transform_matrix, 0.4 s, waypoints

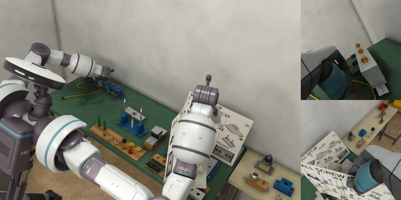R 516 -584 1285, 27 61 -75, 38 -78 -50, 0, tips 20 49 153, 29 65 153, 5 66 154. L 818 409 835, 2 26 -97, 2 -97 -26, 0, tips 23 -52 132, 28 -65 133, 9 -56 79. Base. Camera -432 -896 2150, 66 40 -63, 56 -83 6
right matrix: 0.885 0.383 0.266 0.516 0.155 -0.780 0.606 -0.584 0.439 -0.495 -0.750 1.285; gripper: 0.000; thumb: 0.020 0.049 0.153; index: 0.029 0.065 0.153; middle: 0.005 0.066 0.154
left matrix: 1.000 0.018 0.019 0.818 0.013 -0.966 0.258 0.409 0.023 -0.257 -0.966 0.835; gripper: 0.000; thumb: 0.023 -0.052 0.132; index: 0.028 -0.065 0.133; middle: 0.009 -0.056 0.079
base: 0.000 0.000 0.000

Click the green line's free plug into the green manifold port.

right matrix: 0.886 0.382 0.264 0.516 0.156 -0.781 0.605 -0.584 0.437 -0.495 -0.751 1.286; thumb: 0.026 0.092 0.130; index: 0.028 0.039 0.139; middle: 0.007 0.052 0.146
left matrix: 1.000 0.022 0.022 0.835 0.016 -0.967 0.254 0.406 0.027 -0.254 -0.967 0.837; thumb: 0.029 -0.075 0.116; index: 0.033 -0.044 0.118
